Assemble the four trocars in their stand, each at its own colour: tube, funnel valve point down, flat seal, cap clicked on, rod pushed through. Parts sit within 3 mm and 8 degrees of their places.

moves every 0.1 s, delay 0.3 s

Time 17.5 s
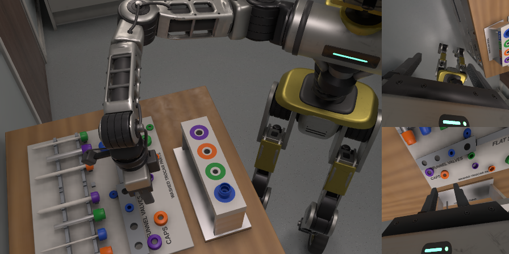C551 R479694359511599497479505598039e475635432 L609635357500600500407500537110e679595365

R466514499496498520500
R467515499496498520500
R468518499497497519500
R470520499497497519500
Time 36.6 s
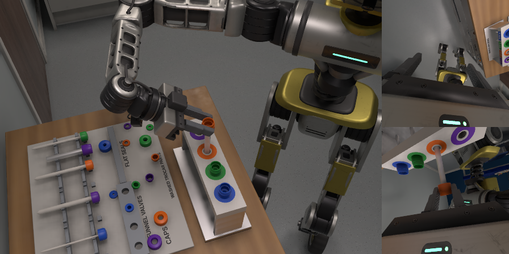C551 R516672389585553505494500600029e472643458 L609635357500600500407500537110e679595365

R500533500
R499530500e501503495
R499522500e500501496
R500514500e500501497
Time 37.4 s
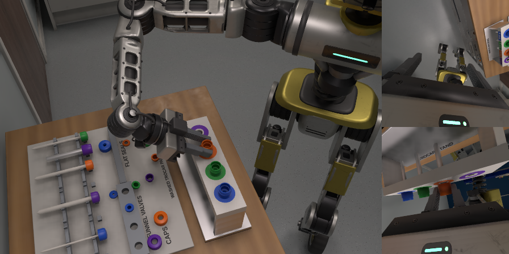C551 R516693389585553505494500600029e472646456 L609635357500600500407500537110e679595365

hold
hold
hold
R499489500500500502500
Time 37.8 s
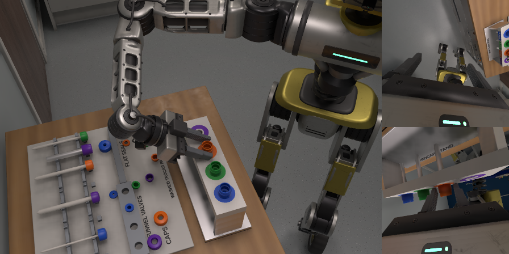C551 R516694389585553505494500600039e472646455 L609635357500600500407500537110e679595365

R498479500499500504500
R490473502498499510500
R479474505497498516500
R469481507496497519500
R464490508496497519500
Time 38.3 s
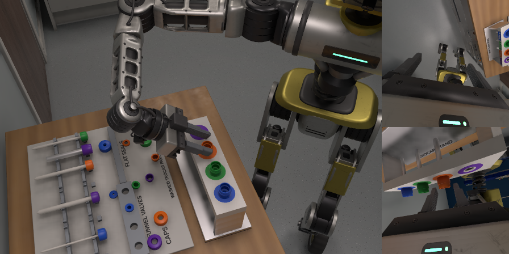C551 R515688389582557505494500600039e472645457 L609635357500600500407500537110e679595365

R460498508497497519500
R460503508497497520500
R460506508497498520500
R460508509497498519500
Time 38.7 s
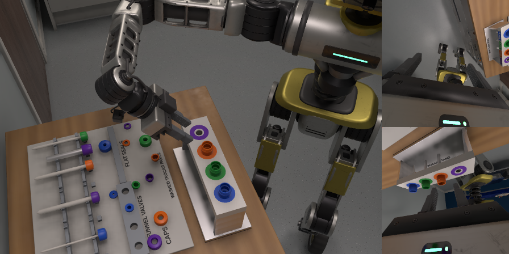C551 R504681391566575504490504599039e472643461 L609635357500600500407500537110e679595365

R460509508496497519500
R460511508496497520500
R461512508496497520500
R461513508497497520500
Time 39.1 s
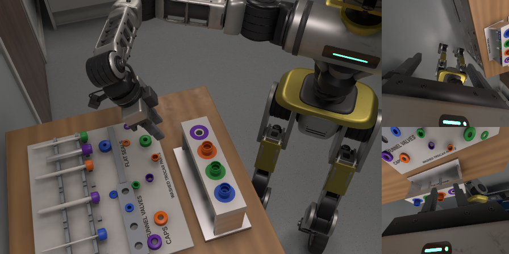C551 R484684395539592501485505599039e473643465 L609635357500600500407500537110e679595365

R461515508497498520500
R461516508496498520500
R462517508496497519500
R462517508496497519500
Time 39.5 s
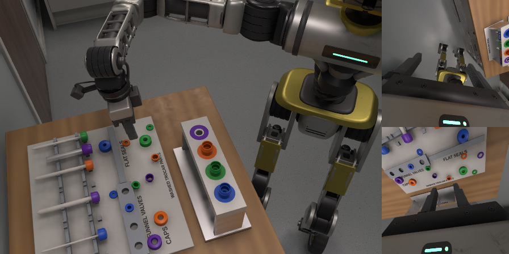C551 R467689399511599497479505598039e474645470 L609635357500600500407500537110e679595365

R462519508496498520500
R463520507496498520500
R465522507497497520500e505508513 Le500500500
R467524507497498519500
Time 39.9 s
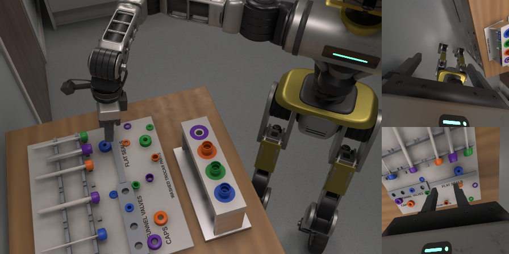C551 R451697402483598491474504597039e476647476 L609635357500600500407500537110e679595365

R475522504496498516500
R485520503497499511500
R494511501498499506500
R498504501
